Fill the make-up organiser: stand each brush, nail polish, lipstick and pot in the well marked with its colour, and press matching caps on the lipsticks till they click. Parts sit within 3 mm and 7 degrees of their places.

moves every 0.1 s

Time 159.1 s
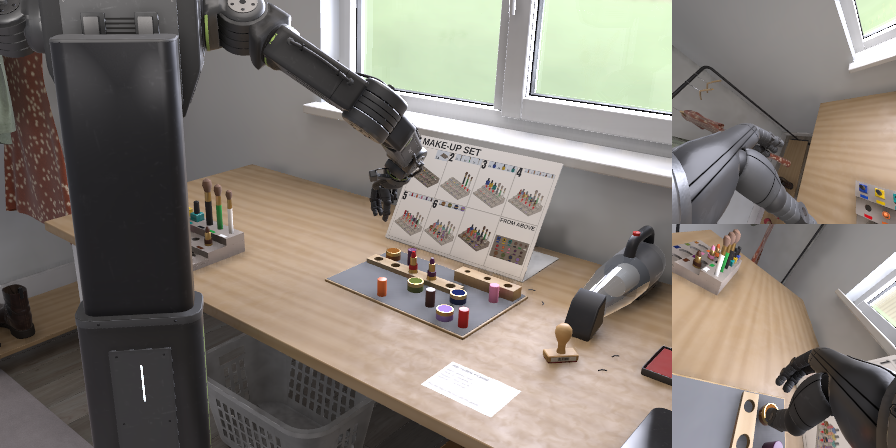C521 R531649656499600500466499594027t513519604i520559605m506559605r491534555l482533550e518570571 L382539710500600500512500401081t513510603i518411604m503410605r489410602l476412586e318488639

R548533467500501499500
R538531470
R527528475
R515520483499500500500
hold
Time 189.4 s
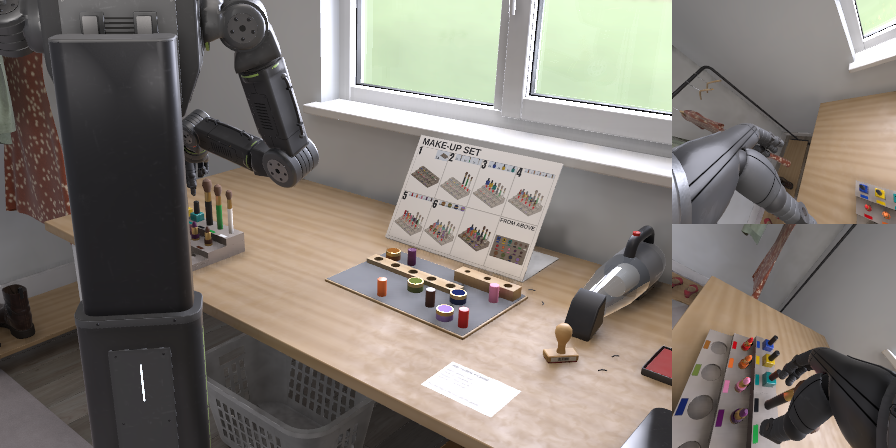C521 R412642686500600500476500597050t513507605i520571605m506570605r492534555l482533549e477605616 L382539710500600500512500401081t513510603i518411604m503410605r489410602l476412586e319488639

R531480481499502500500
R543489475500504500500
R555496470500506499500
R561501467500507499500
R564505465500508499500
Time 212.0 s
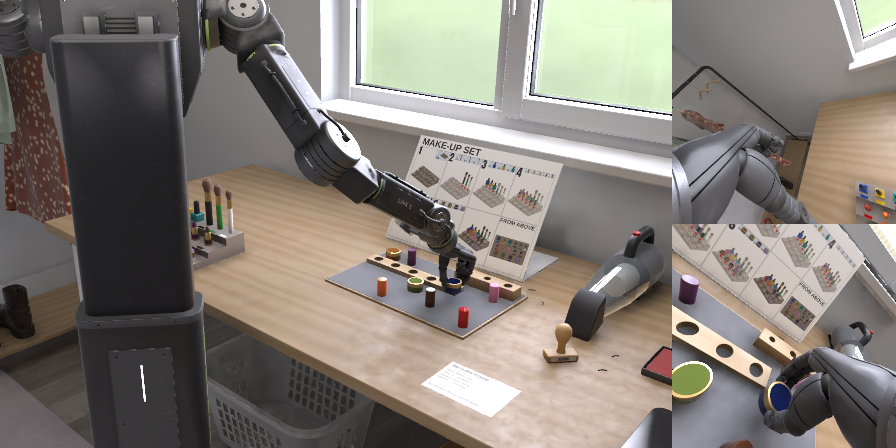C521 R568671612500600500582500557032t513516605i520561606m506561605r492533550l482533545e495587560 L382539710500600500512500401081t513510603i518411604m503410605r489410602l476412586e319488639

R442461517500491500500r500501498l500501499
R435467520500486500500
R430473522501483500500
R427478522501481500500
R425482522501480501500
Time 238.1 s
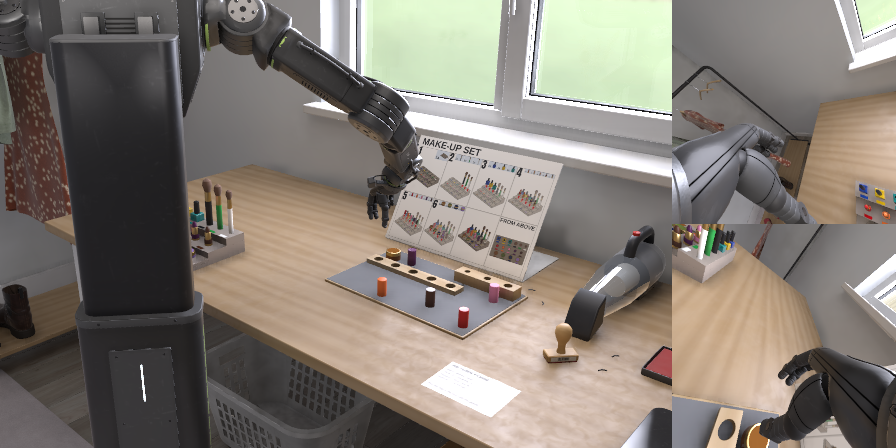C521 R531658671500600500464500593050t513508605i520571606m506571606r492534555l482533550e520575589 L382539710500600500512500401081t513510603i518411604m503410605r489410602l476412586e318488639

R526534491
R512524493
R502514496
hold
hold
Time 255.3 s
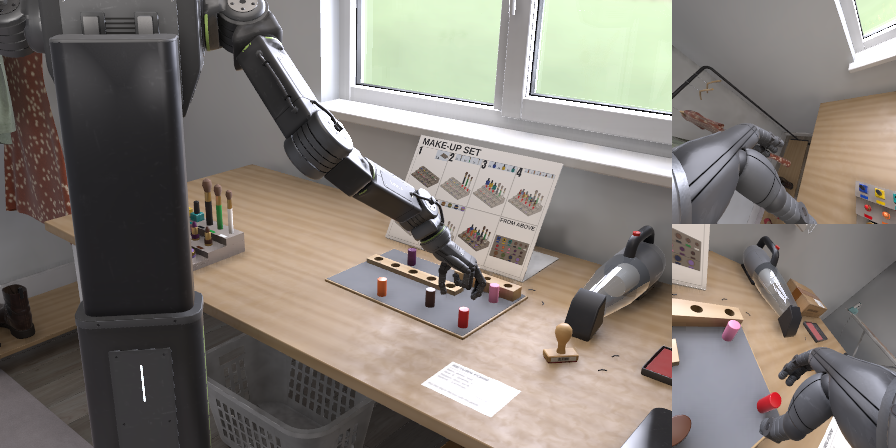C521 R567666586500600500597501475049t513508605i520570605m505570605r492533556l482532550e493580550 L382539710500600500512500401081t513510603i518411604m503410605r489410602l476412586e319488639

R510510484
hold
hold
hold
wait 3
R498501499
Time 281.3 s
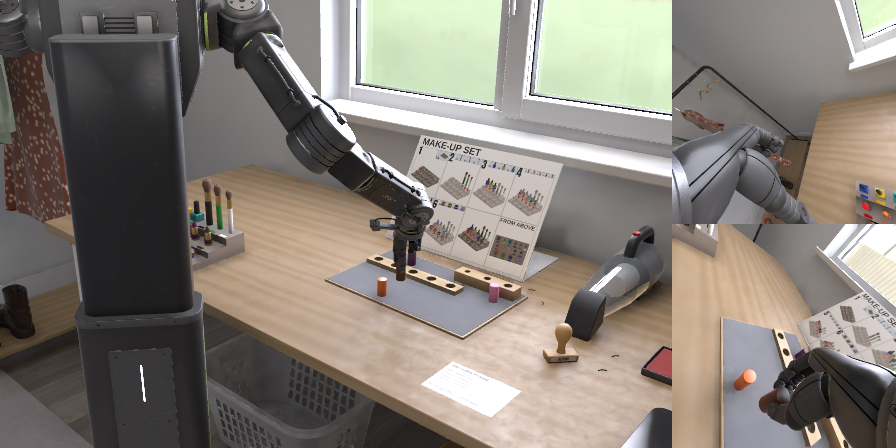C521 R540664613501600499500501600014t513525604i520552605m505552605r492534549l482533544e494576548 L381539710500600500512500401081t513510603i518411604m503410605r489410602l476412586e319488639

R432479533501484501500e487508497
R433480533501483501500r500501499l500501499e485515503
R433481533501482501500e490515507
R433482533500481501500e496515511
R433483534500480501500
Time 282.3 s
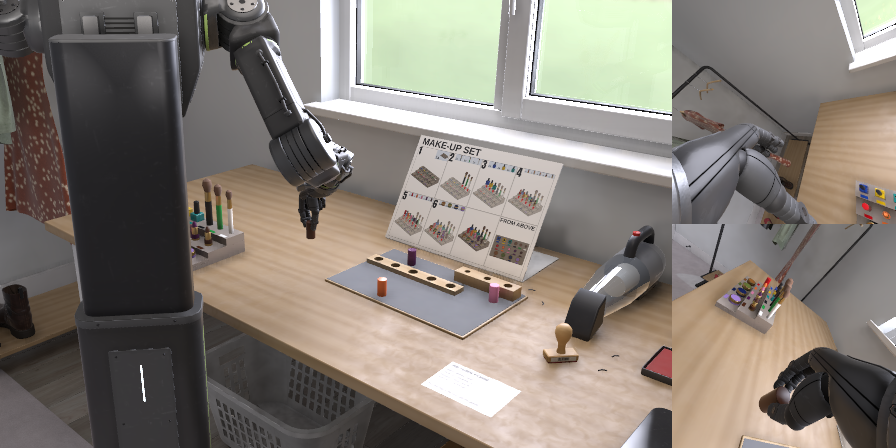C521 R486649642501600500452501588014t513525604i520552605m505552605r492535547l482534543e487584550 L382539710500600500512500401081t513510603i518411604m503410605r489410602l476412586e319488639

R432489535500480501500
R431491535500480500500
R432493535500480500500
R432495534500481500500
R432497534500482500500
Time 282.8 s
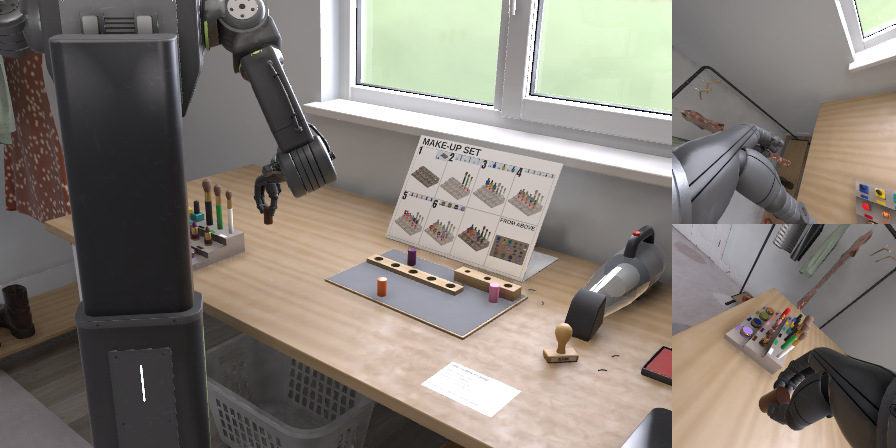C521 R460646656500600500431501572014t513525604i520552605m505552605r492535547l482534543e487595565 L382539710500600500512500401081t513510603i518411604m503410605r489410602l476412586e319488639

R431500535500483500500
R431504535500484501500
R432508535501485501500e473526566
R435513533501487500500
R440518530501489500500
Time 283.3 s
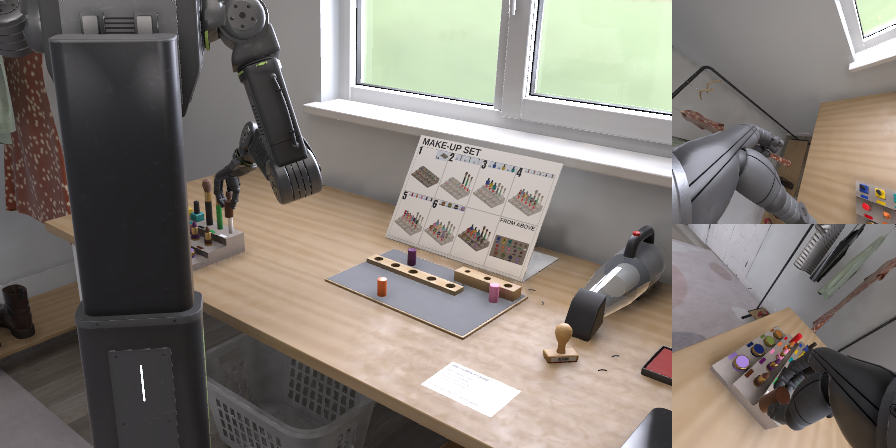C521 R435647669500600500418500557014t513525604i520552605m505552605r492535547l482534543e479605586 L382539710500600500512500401081t513510603i518411604m503410605r489410602l476412586e319488639

R452523524500492500500
R464524517
R478519509
R489512504
hold
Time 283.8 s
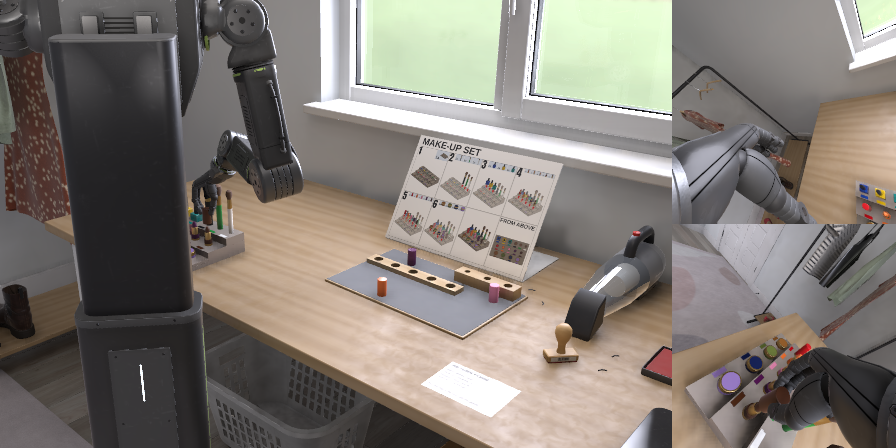C521 R421654677500600499414500551014t513525604i520552605m505552605r492535547l482534543e471608597 L382539710500600500512500401081t513510603i518411604m503410605r489410602l476412586e319488639

hold
hold
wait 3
R500501498
hold
hold
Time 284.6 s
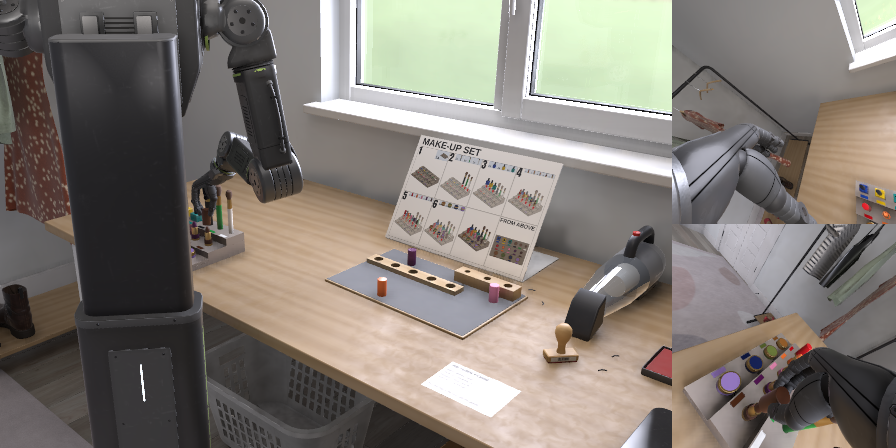C521 R421655677500600500414500551014t513525604i520552605m505552605r492535547l482534543e471608597 L382539710500600500512500401081t513510603i518411604m503410605r489410602l476412586e319488639

R499501498
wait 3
R499501499
R499502499
R499504499
R499506499
R499508499
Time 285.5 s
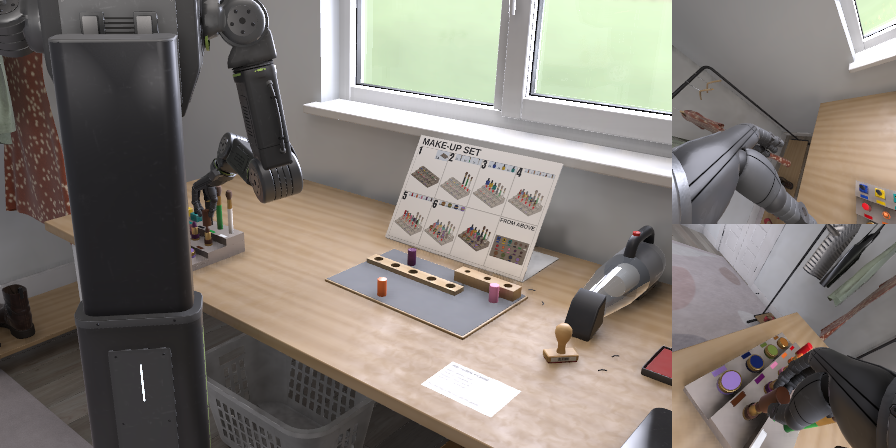C521 R421656677500600499414500551014t513525604i520552605m505552605r492535547l482534543e471608597 L382539710500600500512500401081t513510603i518411604m503410605r489410602l476412586e319488639

R499508499
R499509499
R499508498
R499508498
R499508498
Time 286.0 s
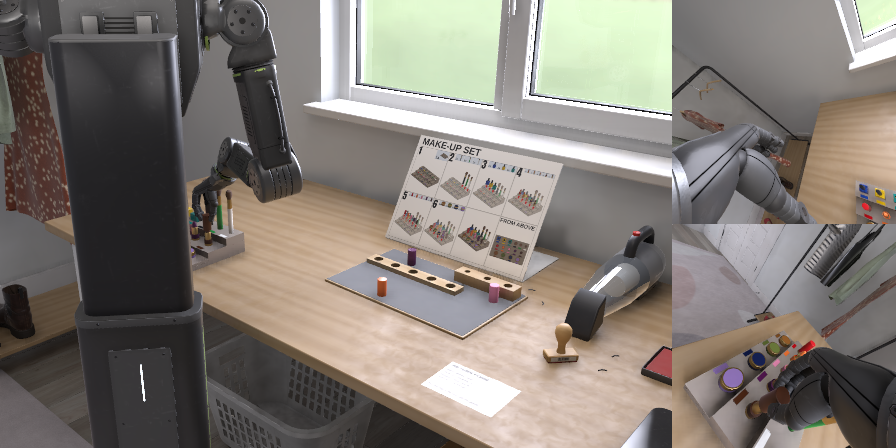C521 R421659677500600499414500551014t513525604i520552605m505552605r492535547l482534543e470608597 L382539710500600500512500401081t513510603i518411604m503410605r489410602l476412586e319488639

R499508499
R499508499e507499513
R499508499e511498514
R500509498e511498514
R500509498
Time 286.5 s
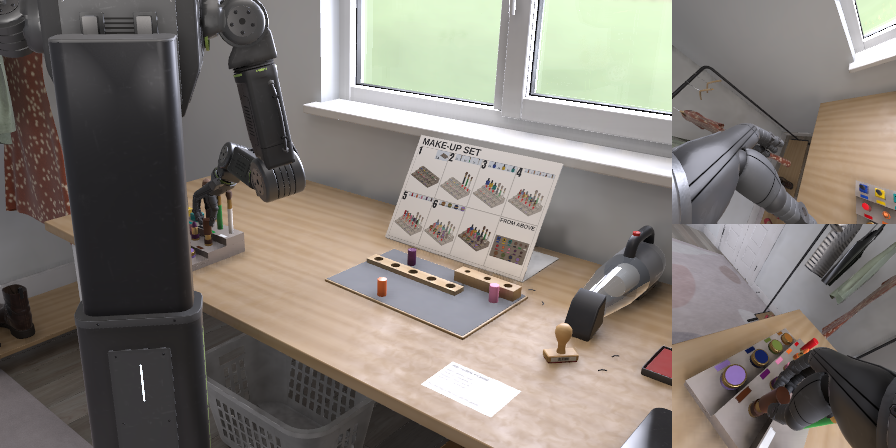C521 R421662677500600499414500551014t513525604i520552605m505552605r492535547l482534543e472608598 L382539710500600500512500401081t513510603i518411604m503410605r489410602l476412586e319488639

R500508498
R499508498
R499507498t500511497r500501499l500501500
hold
hold
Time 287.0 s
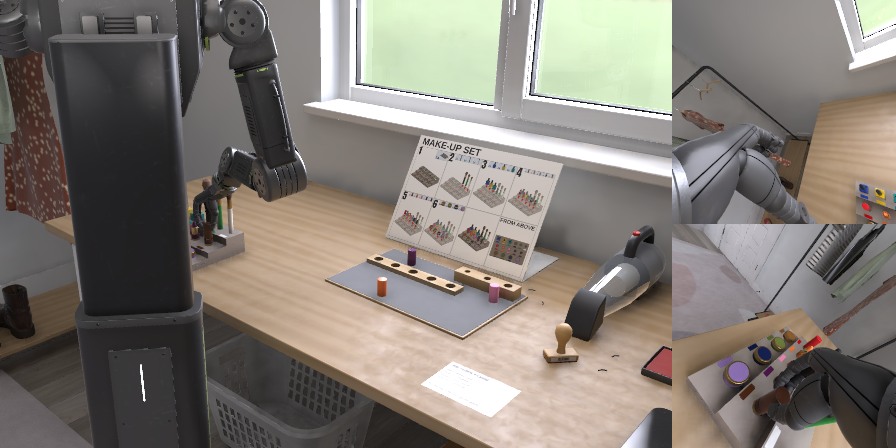C521 R421665677500600499414500551014t513525604i520552605m505552605r492536547l482535543e472608599 L382539710500600500512500401081t513510603i518411604m503410605r489410602l476412586e319488639

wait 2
R499502499t500505498i500497499m500498499
Rt501500500i500499500m500499500
Rt500499500i500501500m500501500
R499501498t500499500i500502500m500502500
R499496498t500498500i500503500m500503500
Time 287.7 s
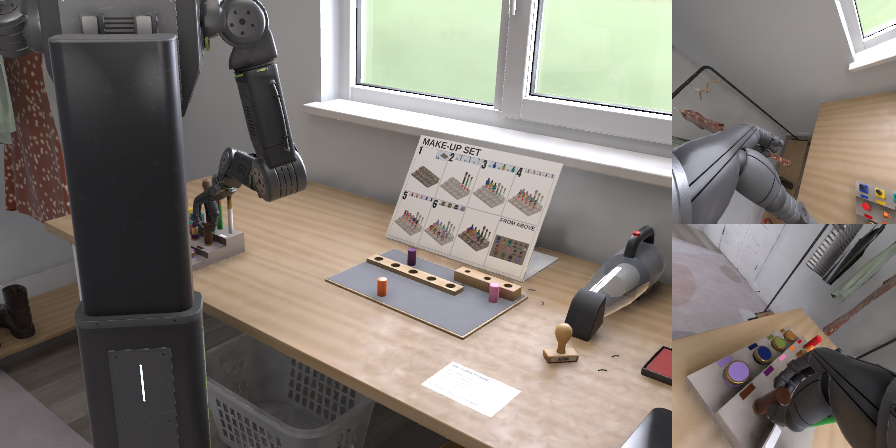C521 R421665677500600500414500551018t513523604i520554605m505554605r492536547l482535543e472608599 L382539710500600500512500401081t513510603i518411604m503410605r489410602l476412586e319488639

R499489498t500498500i500503500m500503500
R499484498501500499500t500498500i500503500m500504500r500500501l500500501
R498484498i500503500r500499503l500498502
R498488498r500497504l501497503
Rr500499505l500499503
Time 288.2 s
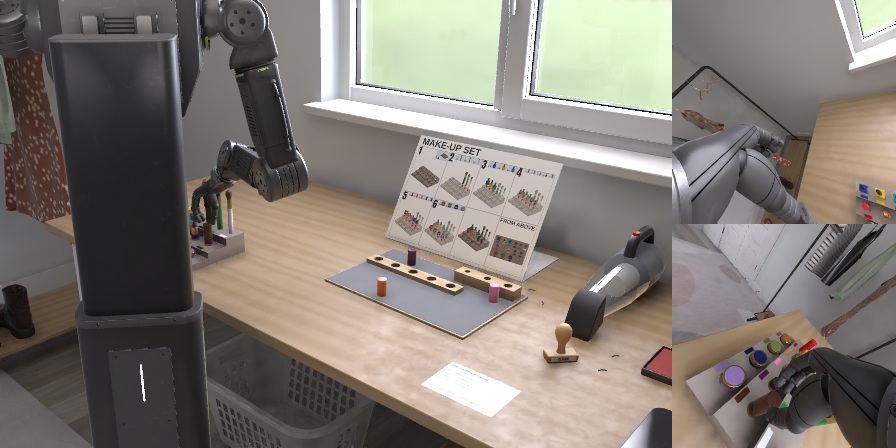C521 R421660677500600500414500551024t513521604i520558605m505558605r492534550l482533545e473608598 L382539710500600500512500401081t513510603i518411604m503410605r489410602l476412586e319488639

Rr500499503l500500502
Rr500500502l500500501
Rr500500502l500500501
Rl500500501
R499501498t500503500i500497500m500497500r500500503l501500503
Rt500505500i500495500m500495500
R499502498500500501500t500505500i500495500m500495500
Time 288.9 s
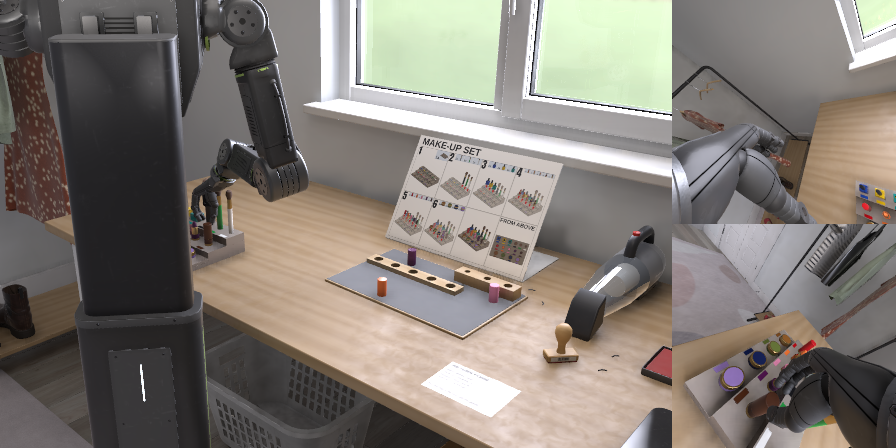C521 R421659677500600500414500551020t513523604i520556605m505556605r492534555l482533549e473608598 L382539710500600500512500401081t513510603i518411604m503410605r489410602l476412586e319488639

Rt500504500i500495500m500495500
Rt500504500i500495500m500495500
Rt500504500i500495500m500495500
Rt500504500i500494500m500495500
R499503498t500504500i500494500m500494500
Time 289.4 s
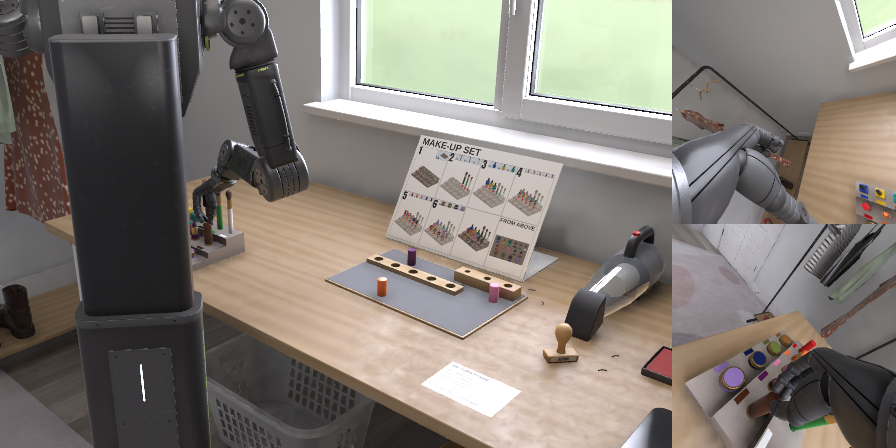C521 R421660677499600500414499551007t513529604i520549606m505549605r492534556l482533550e473608598 L382539710500600500512500401081t513510603i518411604m503410605r489410602l476412586e319488639

R499505498t500504500i500494500m500494500
R499507499t500505500
R499507499t500505500
R499509499t500502499i499498499
R499510498t500506498i499496499m499496499r500500499
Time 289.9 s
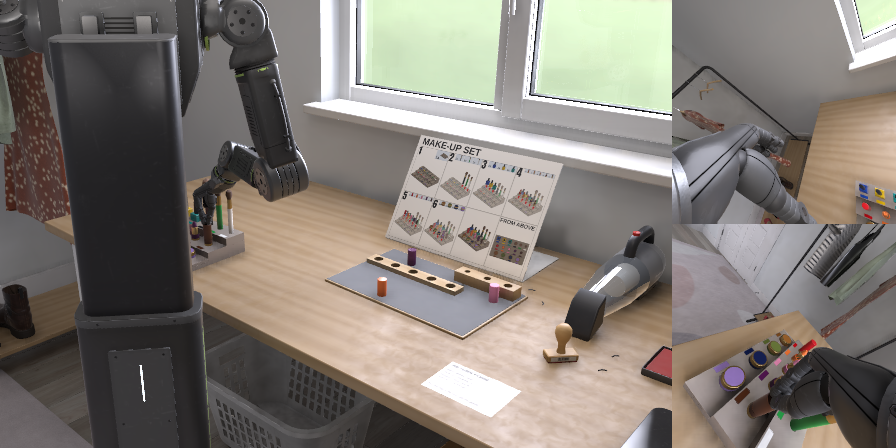C521 R421660677499600500414499551000t513533605i520542606m505542605r492534556l482533550e473608599 L382539710500600500512500401081t513510603i518411604m503410605r489410602l476412586e319488639

R499508499t501511496i498495498m499495497r500500497l500500498
R499505498t501512496
R499500500l500500498
Ri499495498r500500498l500500498
Rr500500498 L498501498
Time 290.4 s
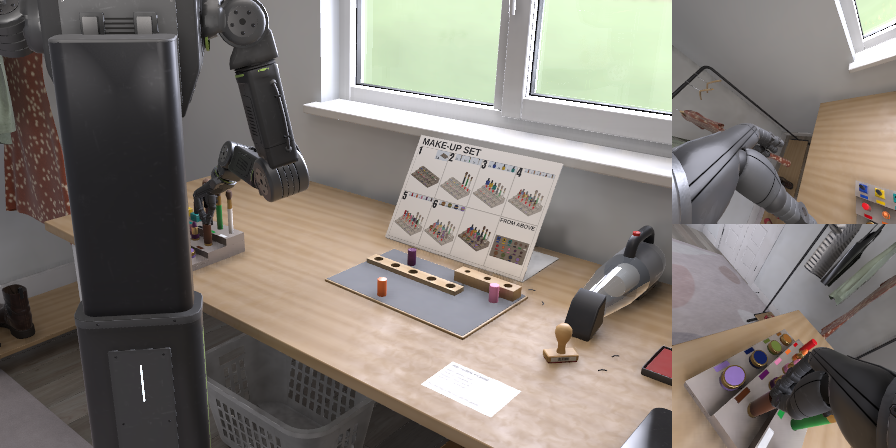C521 R421661677500600500414500551000t513536604i520542605m505540604r492534553l482533547e473608599 L382539710500600500512500401081t513510603i518411604m503410605r489410602l476412586e319488639

R499501498r500500498l500500498
Rm500496498r500500498l500501498
Rr500500498
Rt501508497i498496498m500497498r500500498l500501498
Rt500503499i499498499m500499500r499501498
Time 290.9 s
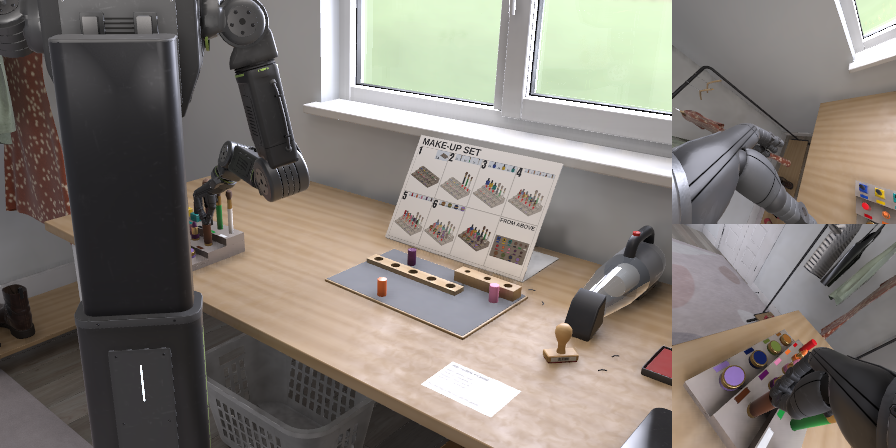C521 R421661677499600500414499551000t513536604i520541605m505540604r492534549l482534545e473608599 L382539710500600500512500401081t513510603i518411604m503410605r489410602l476412586e319488639

R499499498t500502499i499499499r499501499
R500489497t500496500i500504501m500505501r500500501l500500501
R504478494500501500500t500487501i501513501m500515501r500500505l501498503
R513466489500504500500t500482501i501518501m500519501l500499504
R525461483500506500500i500515499m500516500r500500503
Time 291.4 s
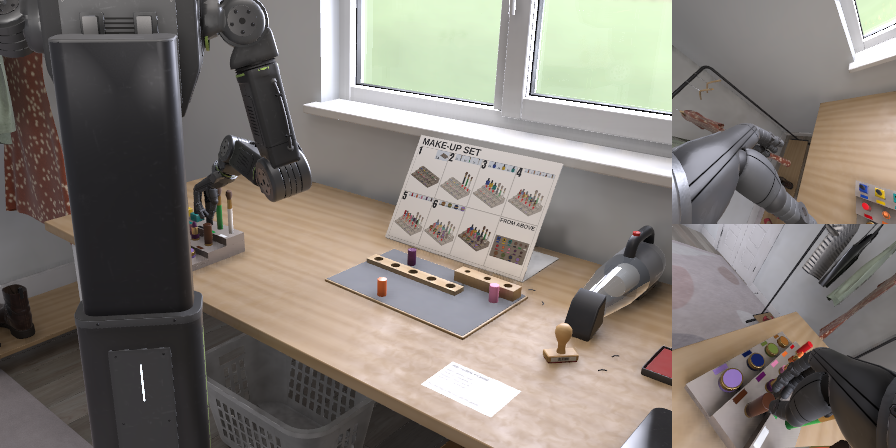C521 R423655676499600500415499552016t513525605i521553606m505554606r492534552l482533547e475607597 L382539710500600500512500401081t513510603i518411604m503410605r489410602l476412586e319488639

R540463479500509500500i499509499r500500502l500500501
R553469477500510500500r500500502l500500501e535485474
R562477478499512500500l500500501 L499501498
R567484480499512500500i500501500l500500501
R570491483499513499500r500500501l500500501
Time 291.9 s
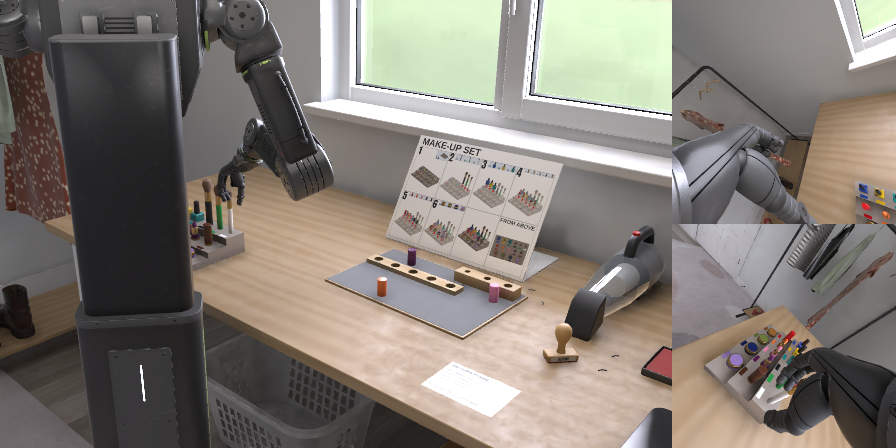C521 R440644669499600500422499562032t513517605i520562605m505562605r492534555l482533548e487602584 L382539710500600500512500401081t513510603i518411604m503410605r489410602l476412586e319488639

R572496485500514499500e532476477
R573500487500515499500e527477479
R573503489500516499500l501500501e523479483
R574505491500516499500e520482488
R573508492500516499500e517485493
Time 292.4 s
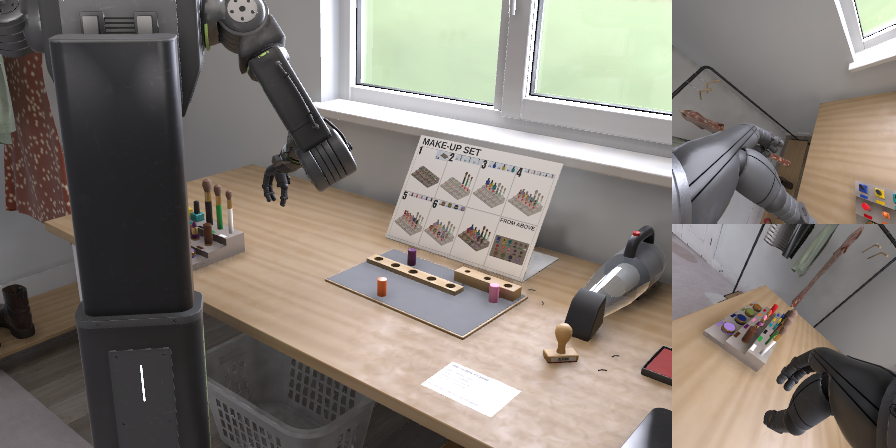C521 R470643664499600500436499577033t513516605i520562605m505562605r492534556l482533550e497592572 L382539710500600500512500401081t513510603i518411604m503410605r489410602l476412586e319488639

R574510493500516499500e515488497
R573512494500516499500
R573514495500516499500
R573516495500516499500
R572518495500516499500
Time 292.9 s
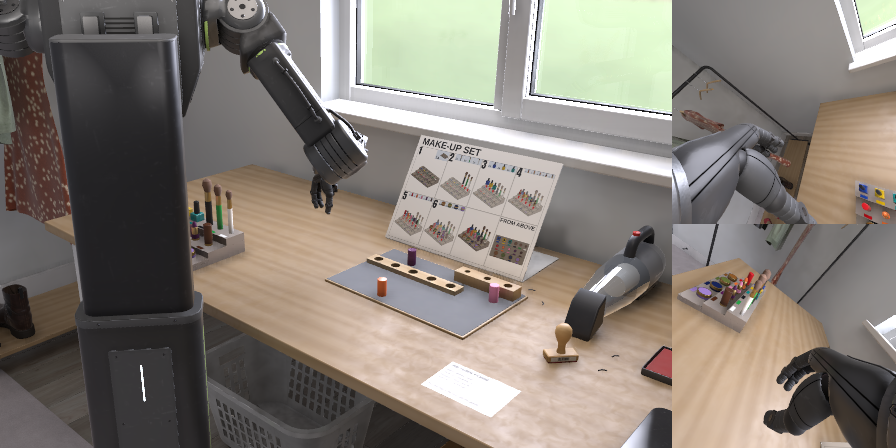C521 R499647663499600500453500589033t513516605i520562605m505562605r492534556l482533550e501588569 L382539710500600500512500401081t513510603i518411604m503410605r489410602l476412586e319488639

R572520496500516499500
R571522496500515499500
R570524496500514499500
R569527496500514499500
R567528496500513499500
